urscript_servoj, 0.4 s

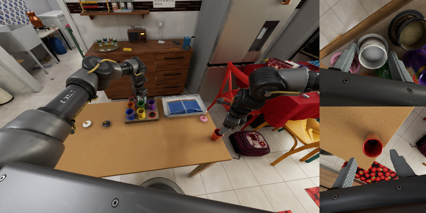R joints 110 38 -122 119 -66 4 -73, 457 -277 138, 0 0 -100, 87 -49 0, 66. L joints 89 11 -121 45 -67 21 99, 668 238 49, 0 -1 -100, -50 -87 1, 63. Torso joints 741. Base. Camera 127 12 633, 64 10 -76, 15 -99 0
servoj([1.9136, 0.6715, -2.1235, 2.0856, -1.1525, 0.0769, -1.2737]) # right
rq_move(102) # right
servoj([1.5565, 0.1849, -2.1035, 0.7843, -1.1629, 0.3643, 1.7313]) # left
rq_move(109) # left
set_torso([0.741])
set_base([0.000, 0.000, 0.0000])

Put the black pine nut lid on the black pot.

servoj([1.9136, 0.6707, -2.1234, 2.0857, -1.1526, 0.0770, -1.2728]) # right
servoj([1.6431, 0.2346, -2.0536, 0.8901, -1.2398, 0.3487, 1.7496]) # left
set_base([0.000, 0.000, 0.0001])
